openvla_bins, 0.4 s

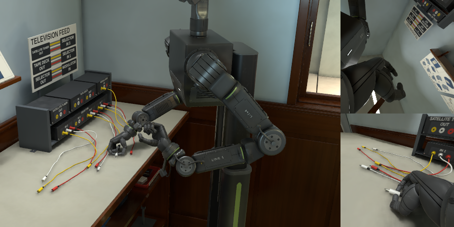R -239 189 1988, -5 98 -21, -100 -4 2, 1, tips 15 28 90, 16 47 91, 6 36 58, -8 33 52, -18 33 47. L -108 56 1523, -88 -33 -35, 0 73 -69, 11, tips 14 -23 91, 14 -56 92, 6 -37 63, -8 -34 56, -18 -33 50. Base. Camera 892, 3 -93 -36

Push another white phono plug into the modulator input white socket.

128 124 127 128 128 128 1 128 129 128 128 127 128 128 129 127 128 129 127 128 129 127 128 128 128 128 128 128 33 128 128 128 128 128 128 128 128 128 128 128 128 128 128 128 128 128 128
